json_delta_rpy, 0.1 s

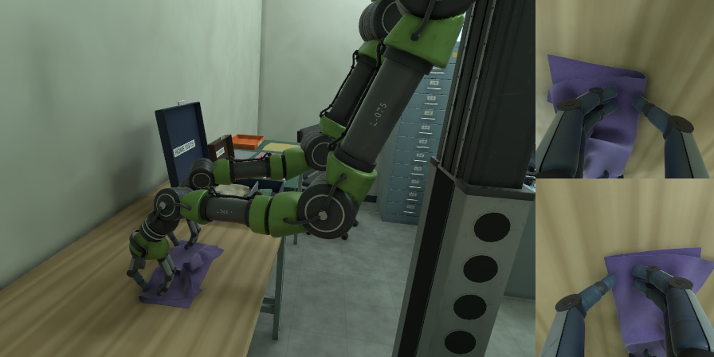R 614 -87 838, -2 1 -100, -100 -3 2, 20, tips 0 -19 145, 12 18 146, -12 18 147. L 593 134 838, -1 -2 -100, 99 13 -2, 19, tips 0 19 145, 12 -18 146, -12 -17 146. Base. Camera 219 775 1356, 15 -94 -31, -98 -17 5

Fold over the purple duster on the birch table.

{"left": {"grip": 0.16}}
